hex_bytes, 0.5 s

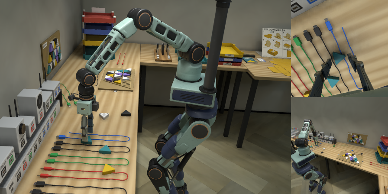R -222 740 1129, 1 100 0, 15 0 99, 64. Base. Camera 788, 3 43 90, 100 -7 0

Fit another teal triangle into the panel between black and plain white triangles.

80580684E7EE8167E389D800800800
